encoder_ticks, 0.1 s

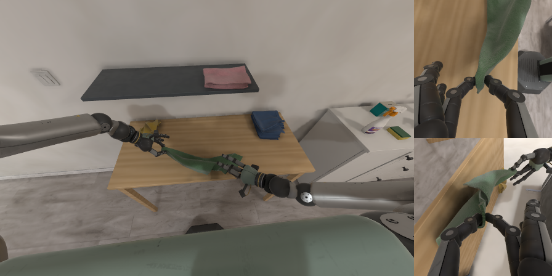R joints 39 73 -102 126 21 -8 38, 408 -142 143, 59 67 -46, 20 42 88, 0, tips 0 -10 146, 23 84 143, 0 8 148, -23 78 145. L joints 89 50 -119 93 -34 21 138, 552 179 144, 5 -57 -82, -100 -2 -5, 0, tips 0 10 146, 23 -78 145, 0 -8 148, -23 -78 145. Torso joints 826. Base. Head -6 52. Camera 129 -8 765, 61 -6 -79, -10 -99 0
2496,2883,885,3484,2283,1957,2478,0,0,-10,146,23,84,143,0,8,148,-23,78,145,3064,2620,699,3110,1664,2282,3613,0,0,10,146,23,-78,145,0,-8,148,-23,-78,145,826,0,0,2048,1980,2640

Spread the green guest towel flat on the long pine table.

2548,2920,917,3527,2176,1914,2610,0,0,18,129,23,88,141,0,-33,119,-23,78,145,3089,2640,700,3139,1650,2292,3623,0,0,-19,130,23,-77,145,0,33,119,-23,-78,145,826,0,0,2048,1981,2639
